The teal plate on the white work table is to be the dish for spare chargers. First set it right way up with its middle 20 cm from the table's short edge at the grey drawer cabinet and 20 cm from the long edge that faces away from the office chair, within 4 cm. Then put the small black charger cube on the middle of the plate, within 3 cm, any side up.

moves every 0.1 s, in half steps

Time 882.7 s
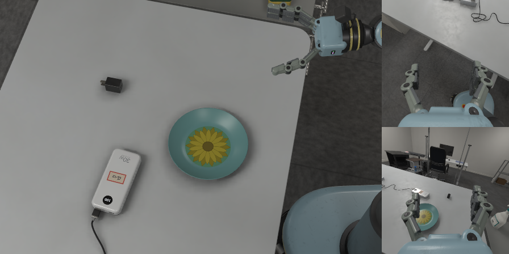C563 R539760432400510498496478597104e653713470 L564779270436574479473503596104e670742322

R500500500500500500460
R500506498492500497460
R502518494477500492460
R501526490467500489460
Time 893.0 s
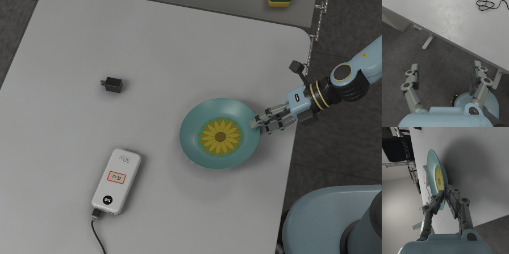C563 R537818418417554485554584509003e641745462 L564798270436574479473503596104e670761322

R506496602502538496500
R508500602500536496500
R508506602500536496500
R508514596502536496500
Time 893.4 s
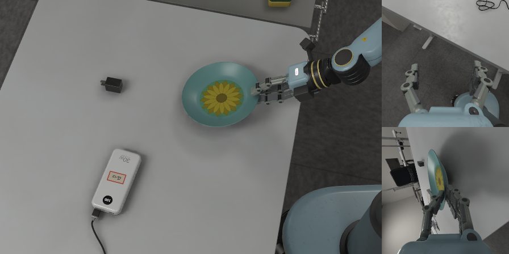C563 R538818439418557507557582494003e639741472 L564798270436574479473503596104e670761322

R506528572502530498500
R504538544500524498500
R502538520500516498500
R503532508502508498518
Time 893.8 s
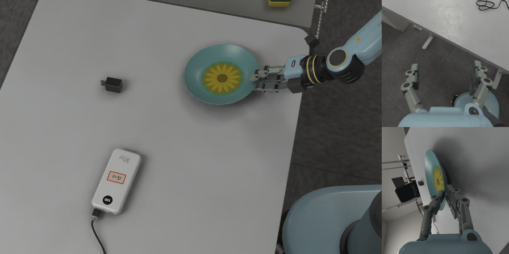C563 R539825450422559521556581484003e636743472 L564798270436574479473503596104e670761322

R502518502
hold
hold
hold
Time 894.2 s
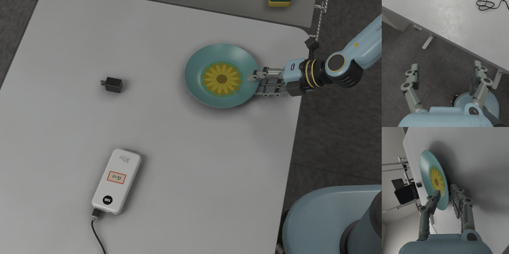C563 R539828450422559522557581484024e635744471 L564798270436574479473503596104e670761322

hold
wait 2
R522492494
R541482489
R541464487502498500500
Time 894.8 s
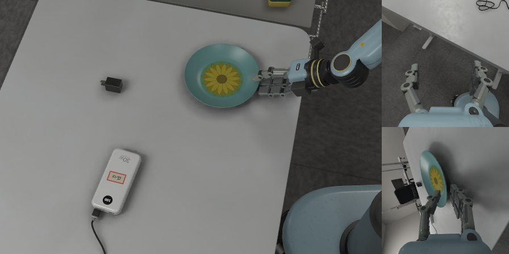C563 R543826449422559522557581484024e639742470 L564798270436574479473503596104e670761322

R523446490506494498500
R488448495516488495500
R454458498523480492530
R434470499527476490500
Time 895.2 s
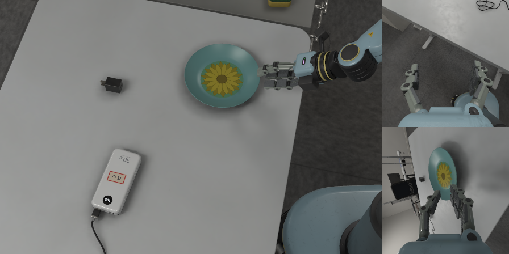C563 R542816447423560521561580498025e641739473 L564798269436574479473503596104e670761322

R428476500529476490500
R426482500529476490500
R426484498529476490500
R426486498529476490500
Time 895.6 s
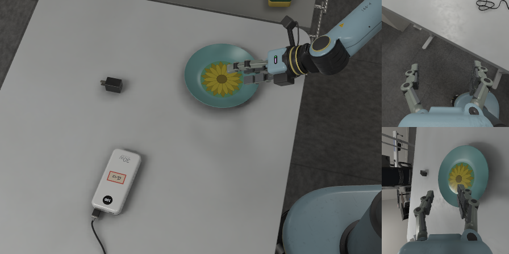C563 R526812447424561521564572525054e627743479 L564798270436574479473503596104e670761322

R428488500527476490500
R428490500527476490500
R426492500529474490500
R426494500529474492500
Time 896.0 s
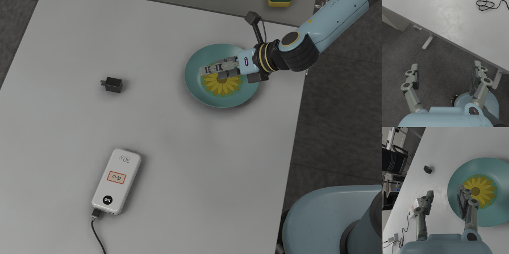C563 R510810447425563520562559551054e612746482 L564798270436574479473503596104e670761322

R426494500527476492500
R428494500527476490500
R426496500527474490500
R426498500527474490500
